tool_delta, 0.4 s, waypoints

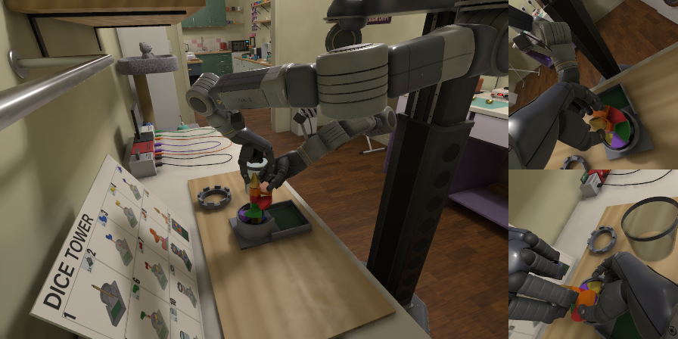R 8 374 621, -58 42 -69, -60 36 72, 35, tips 17 12 125, 15 81 126, 6 43 74, -10 40 66, -21 39 59. L -8 324 585, -5 100 -7, -89 -8 -45, 33, tips 15 -23 124, 24 -70 125, 7 -71 126, -10 -40 65, -21 -39 58. Base. Camera 502, -2 46 89, 100 4 0

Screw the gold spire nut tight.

R494505503498499499485t488513498m500500500r500500500l500500499 L497499504494508426501t500500500i500500500m500500500r500500501l500500501 B500500500
